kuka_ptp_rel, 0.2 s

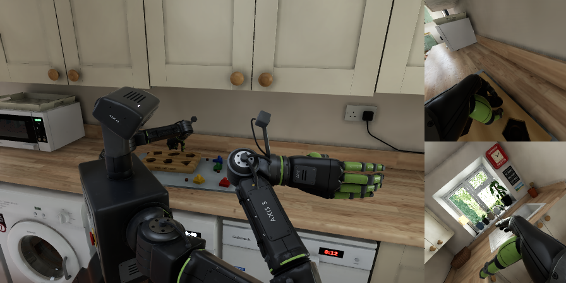R joints 82 70 -31 142 28 -115 135, 403 -376 420, 99 1 -14, 3 -99 14, 96, tips 15 -12 123, 21 106 124, 4 106 125, -13 107 122, -28 104 102. L joints 74 72 -69 80 37 -100 128, 475 646 85, 34 26 -91, 48 -87 -7, 16, tips 14 -25 125, 15 -68 125, 6 -44 74, -10 -40 66, -22 -39 59. Torso joints 405. Base. Camera -110 -678 665, 48 80 -35, 86 -52 0

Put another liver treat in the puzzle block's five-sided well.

L: PTP_REL {A1 -0.07, A2 1.19, A3 0.30, A4 1.46, A5 0.69, A6 4.57, A7 -7.36}
L: GRIP(15.3)
